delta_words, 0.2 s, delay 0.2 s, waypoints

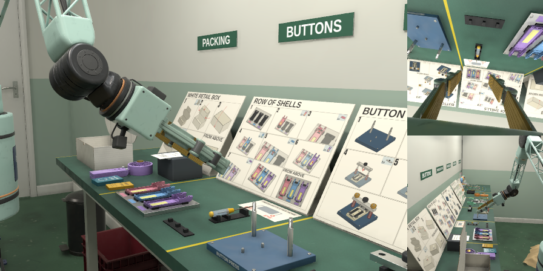R 9 192 929, 72 57 39, -48 0 88, 90. Camera 1142, 0 15 99, 100 0 0

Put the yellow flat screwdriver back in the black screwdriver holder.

R up 1 near 2 ccw 1
